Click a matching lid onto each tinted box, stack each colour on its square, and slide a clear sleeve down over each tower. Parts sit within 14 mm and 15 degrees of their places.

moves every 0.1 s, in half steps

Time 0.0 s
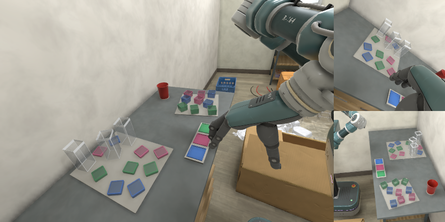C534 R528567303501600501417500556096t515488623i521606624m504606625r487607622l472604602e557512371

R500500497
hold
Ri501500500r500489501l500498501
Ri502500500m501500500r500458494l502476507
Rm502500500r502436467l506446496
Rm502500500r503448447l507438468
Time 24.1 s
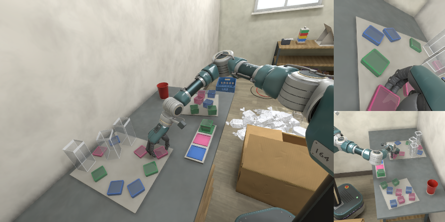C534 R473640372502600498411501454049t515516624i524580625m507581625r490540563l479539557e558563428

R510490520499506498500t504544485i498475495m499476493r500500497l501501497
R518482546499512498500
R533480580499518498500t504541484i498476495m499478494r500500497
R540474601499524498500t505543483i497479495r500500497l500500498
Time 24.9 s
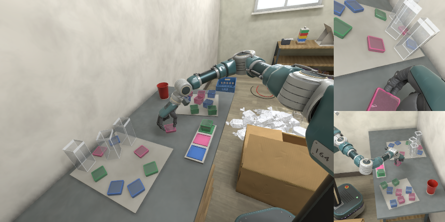C534 R485632408505600495402504483041t514518624i523574625m507575624r490541557l479541552e584567434

R544482621499530498500
R546482620498530497500r499501499l500501499
R546484620498530497500
R544484621498530497500
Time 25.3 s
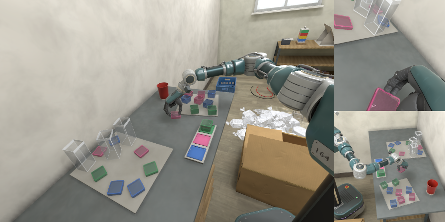C534 R494628433505600492400505504041t514518624i524574625m507575624r490541556l478542551e597571434

R546486622499528496500r500502499e531514495
R546486622498528497500
R544486621499530498500
R544486621499530498500
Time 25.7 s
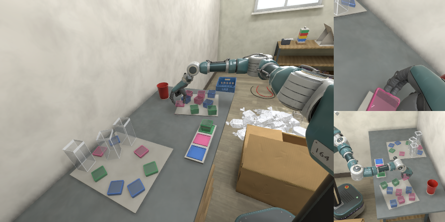C534 R502626459505599489403507525041t514518624i524574625m507575624r490543555l478542551e602573433

R546488620499530498500
R546490620499530498500e485500503
R544490621499530498500e475498503
R543492619497530500500e460494506
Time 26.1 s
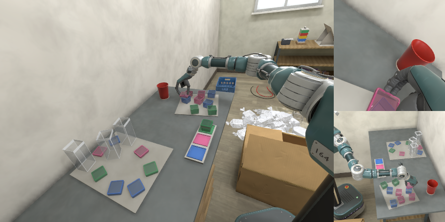C534 R511624484503599486411509544041t514518624i524574625m507575624r490543555l478542551e601573434

R542494615497528500500e447490506
R539500607499526498500
R529504582499522498500
R519506555499514498500
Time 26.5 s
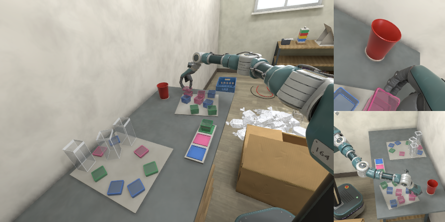C534 R518624505501599483420511559041t514518624i524574625m507575624r490543555l478542551e590570434

R510502525502508499500
R505498507
hold
hold
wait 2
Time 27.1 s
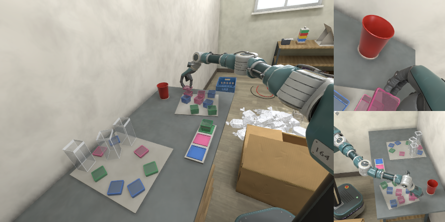C534 R519624507501599484421511560041t514518624i524574625m507575624r490543555l478542551e586569434

R503496490
R503494488
R503496488
hold
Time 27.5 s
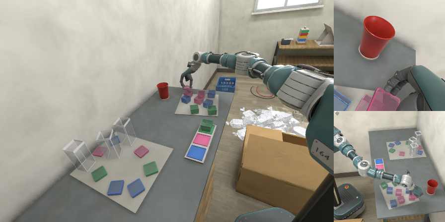C534 R519624507501599484421511560041t514518624i524574625m507575624r490543555l478542551e588569434

hold
hold
R494492470500494500500
R484486443501488502500
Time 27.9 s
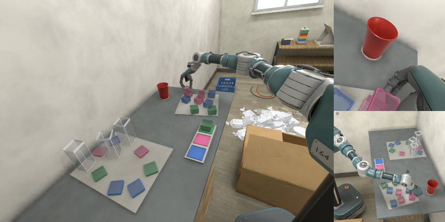C534 R517624503502599484420511558041t514518624i524574625m507575624r490543555l478542551e589570434

R473486411503480500500
R467492391503474500500
R459498377503470500500
R457502374504470502500e529512496
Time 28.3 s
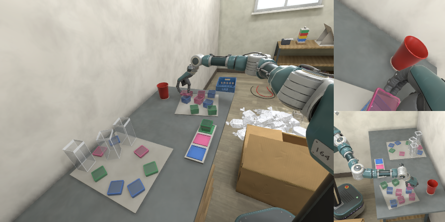C534 R511623481504599487410509543041t514518624i524574625m507575624r490543555l478542551e600572434

R454504373502470503500e519512496
R455506375501470502500e506508498
R455508375501470502500
R455508372501470502500
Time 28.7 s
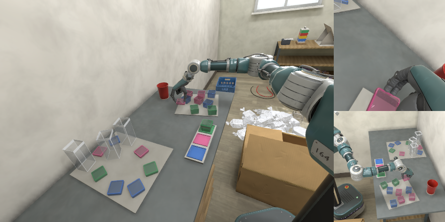C534 R502625456505599490403507523041t514518624i524574625m507575624r490543555l478542551e603573433

R457510374502470503500
R457510374502470503500
R458510375502470503500e466494504
R458510375502470503500e456494504
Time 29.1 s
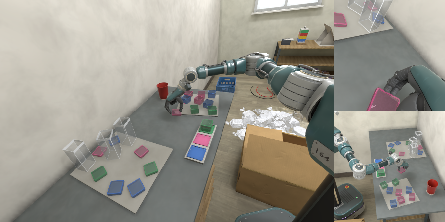C534 R493627431505600493400505502041t514518624i524574625m507575624r490543555l478542551e599571434

R456512377502470503500e449488504
R458514375501470502500e441484503
R458514375501470502500
R458512375501470504500
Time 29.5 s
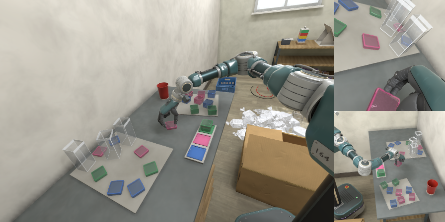C534 R484630406505600495402504481041t514518624i524574625m507575624r490543555l478542551e587568434

R459516374501470504500
R459518377501470504500
R460518381501472504500
R465520392501474504500
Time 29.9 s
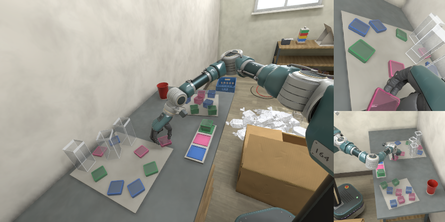C534 R476634381503600497408502461041t514518624i524574625m507575624r490543555l478542551e569564432

R474520415501480502500
R484520443501488502500e452492480
R494512470500494503500e475494489
hold
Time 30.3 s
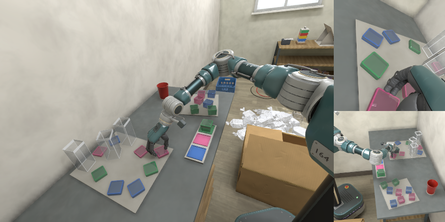C534 R473638371502600497411501454041t513518624i524574625m507575624r490543555l478542551e558562428

hold
hold
hold
hold
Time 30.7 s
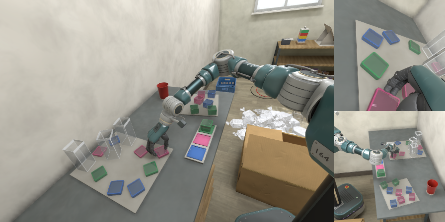C534 R473638371502600497411501454041t513518624i524574625m507575624r490543555l478542551e558562428

R503500500
R502500503
R501500504
hold
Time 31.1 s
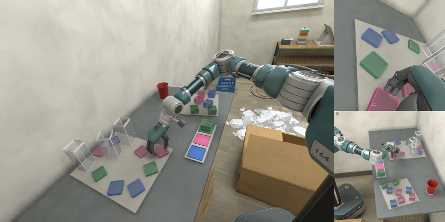C534 R473638372502600497411501454041t514518624i524574625m507575624r490543555l478542551e558562428

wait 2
Rt504526494i499489498m499489497
Rt500503500i500499500m500499500
Rt500499500i500501500m500501500
Rt500499500i500502500m500502500
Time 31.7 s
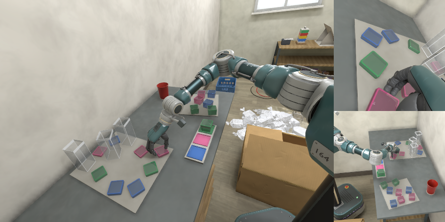C534 R473638372502600497411501454043t514517625i524575625m507575625r490543555l478542551e558562428

Rt500498500i500502500m500502500
Rt500497500i500503500m500503500
Rt501491499i500508500m500508500r500499502l500499501
Rt501486499i500513500m500513500r500498506l500498505
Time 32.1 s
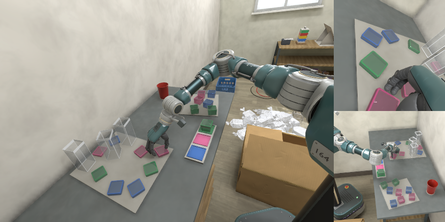C534 R473638372502600497411501454050t514514624i524579625m507580625r490543556l478542551e558562428

Rt502485499m500512501r500498504l500498504
Rt502491500i500505500m499506501r500499507l501499506
Rt501500500m499500500
Rt500504501r500499504l501500504
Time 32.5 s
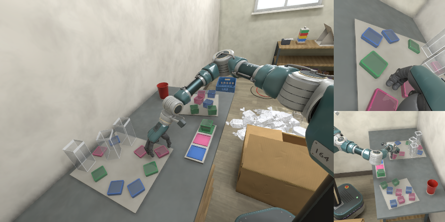C534 R473638372502600497411501454074t516501624i524589625m506590626r490541563l479539557e558562428

Rm500498500r500500502
Rt499503500r500500502
R503492498r500500501
R503478498t500501500
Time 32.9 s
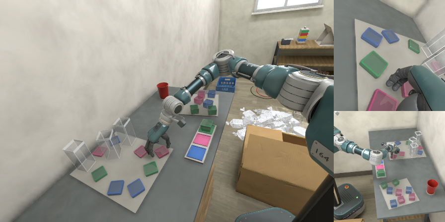C534 R473638372502600497411501454068t515505624i524588625m506588625r490540566l479539559e559562428

R502472496
hold
hold
hold
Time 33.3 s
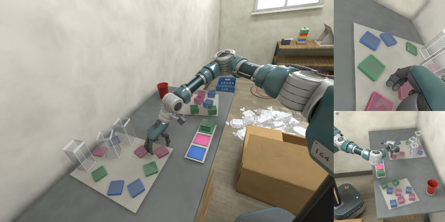C534 R473634372502600497411501454068t515505624i524588625m506588625r490540566l479539559e559562429

R507514503502494499500
R509528506502490499500
R508530504
R506520501
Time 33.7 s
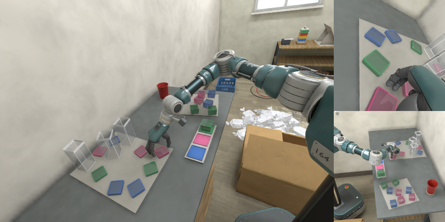C534 R474639373503600498414502450068t515505625i524588625m506588625r490540566l479539559e559563429

R503508498
hold
hold
R502500499t500502500i500497500m500497500
Rt500504500i500495500m500495500
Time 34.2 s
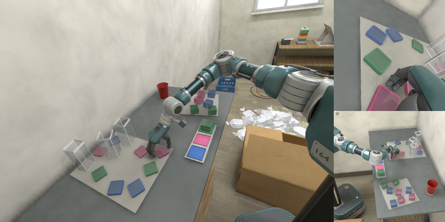C534 R474640373503600498413501450066t515506625i524587625m506587626r490540566l479539559e559563428

Rt500504500m500495500
Rt500504500i500495500m500495500
Rt500504500i500495500m500495500
Rt500504500i500495500m500495500
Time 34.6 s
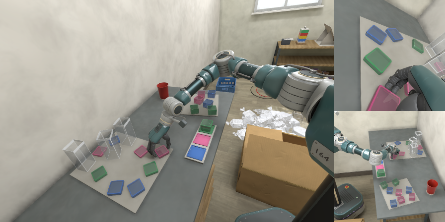C534 R474640373503600498413501450055t515511625i524581625m506581626r490540566l479539559e559563428

Rt500504500i500495500m500495500
Rt500499500i500495500m500499500
Rt501516498i499493499m500493498r500500499l500500499
Rt502534493i498486498m500485496r500500497l500500497
R504496502t504547485i498479495m499479493
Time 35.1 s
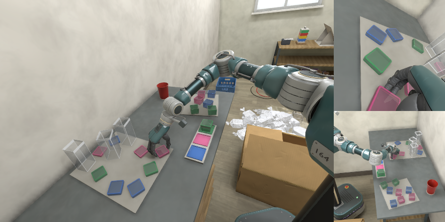C534 R474640373503600498413501450050t515512624i524578625m506578625r490540565l479540558e559563428

R511486522499506498500t504545486r500500497
R522476551499514498500t504546484i498476494m499476492r500500497l501501498
R533472587499522498500t504545485i498475494l501501498
R541472613499528496500r500500497l501501498
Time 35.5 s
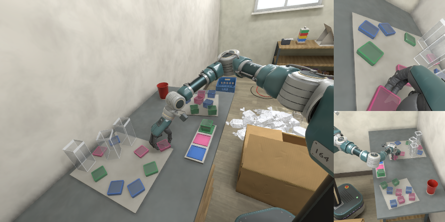C534 R477637383504600497410502457049t515514624i523578625m506578625r490540561l479540555e568564431

R546474627499532496500r500500497l500500498
R549478630499534496500
R549480630498534497500t504546484i498476494r500501497l500500498e585522506
R549480630498534497500e574526501
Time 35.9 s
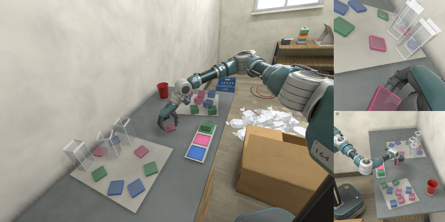C534 R486632409505600494402504480049t515514624i524578625m506578625r490540558l479540553e587568434

R549482630498534497500e565524498
R549482630499534496500r499501499l500501499e554516496
R550482632499534496500e544510496
R548484633498534497500e529510496
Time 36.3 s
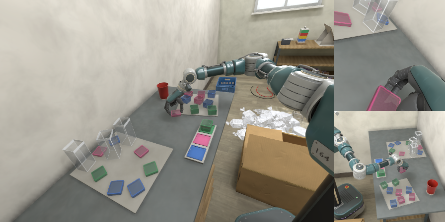C534 R495628437506599492400506504049t515514624i524578625m506578625r490542556l478541551e599572434

R548486633498534497500r500502499e522506497
R547486631499532498500e509506499
R549486630499532498500e500504500
R549486630499534498500
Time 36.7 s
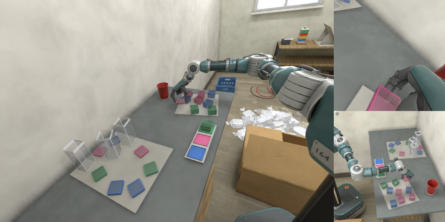C534 R504625464505599488404508527049t515514624i524578625m506578625r490543556l478542551e602573433

R549488630498534497500
R547490631498534497500
R545494628497534500500
R543498619499532498500
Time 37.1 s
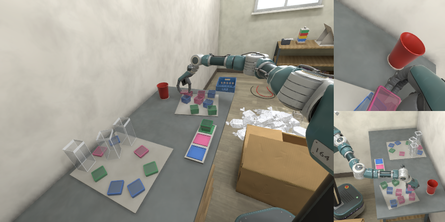C534 R514624491503599484413511549049t515514624i524578625m506578625r490543556l478542551e597571434

R533502592499524498500
R523504563500516500500
R512502531
R504498509503504500500
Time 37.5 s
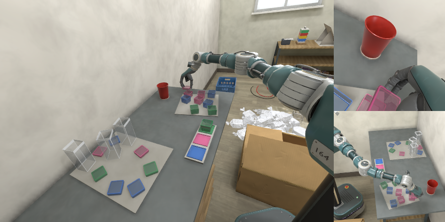C534 R519625507501598483420512559049t515514624i524578625m506578625r490543556l478542551e586568434

hold
R501498492502500499500
hold
hold
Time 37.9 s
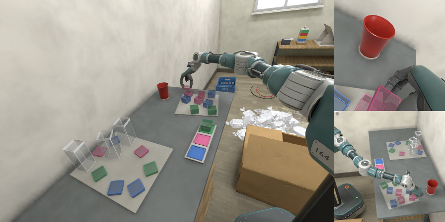C534 R519625507502599484421511560049t515514624i524578625m506578625r490543556l478542551e586568434

hold
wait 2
R505494489
hold
hold
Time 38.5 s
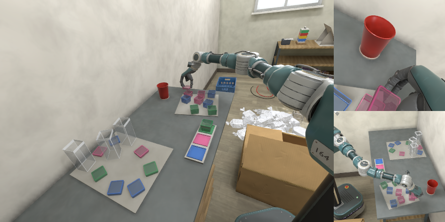C534 R519624506502599484421511560049t515514624i524578625m506578625r490543556l478542551e587569434

R503498493
hold
R501500492
R503512483497500500500
R503522476494498499500
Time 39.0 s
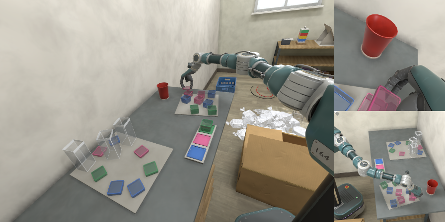C534 R519626505502598482421512560049t515514624i524578625m506578625r490543556l478542551e588569434

R505524472
R503516473
R504506475
R505502479503500500500e519512499
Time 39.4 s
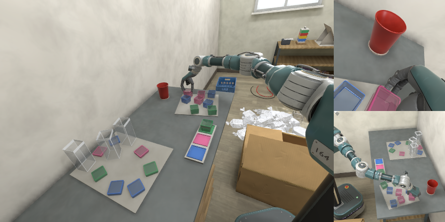C534 R519629501502598481420513559049t515514624i524578625m506578625r490543556l478542551e592570434

R504506485511500502500
R503512490522500504500
R501516492521500502500
R501520492514500502500
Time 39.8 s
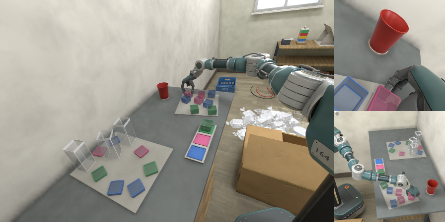C534 R520632499500600494420504560049t515514624i524578625m506578625r490543556l478542551e600572434

R501524494
R503528498
R503528498t503546484m500477493
R503526498t505546484
